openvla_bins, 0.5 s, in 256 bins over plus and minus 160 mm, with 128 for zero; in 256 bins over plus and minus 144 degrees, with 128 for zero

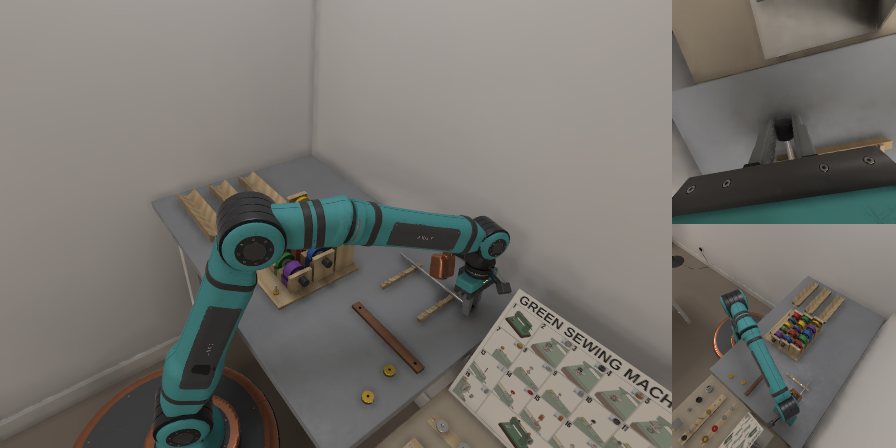R 356 223 1051, 1 85 52, -79 33 -52, 22. Camera 811, 6 -79 -61

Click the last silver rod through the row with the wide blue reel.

103 95 78 128 128 128 29
